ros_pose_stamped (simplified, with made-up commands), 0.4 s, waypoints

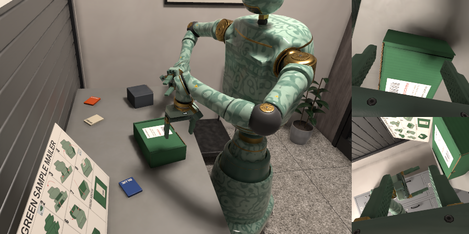R 395 -198 179, 67 73 -9, -15 1 -99, 50. L 467 140 165, 4 -7 -100, 100 3 4, 90. Base. Camera 826 941 790, -33 -78 -53, -93 37 5
right_pose: {position: {x: 0.3952, y: -0.1978, z: 0.1787}, orientation: {x: -0.672, y: 0.309, z: -0.208, w: 0.640}}
right_gripper: {position: 0.0500}
left_pose: {position: {x: 0.4673, y: 0.1399, z: 0.1652}, orientation: {x: 0.696, y: 0.717, z: -0.011, w: 0.038}}
left_gripper: {position: 0.0899}
base: {forward: 0.0000, left: 0.0000, turn_left: 0.000}

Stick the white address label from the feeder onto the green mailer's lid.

right_pose: {position: {x: 0.3955, y: -0.2012, z: 0.1813}, orientation: {x: -0.671, y: 0.309, z: -0.209, w: 0.641}}
left_pose: {position: {x: 0.4561, y: 0.1865, z: 0.1780}, orientation: {x: 0.697, y: 0.717, z: -0.013, w: 0.033}}
base: {forward: 0.0000, left: 0.0001, turn_left: 0.000}
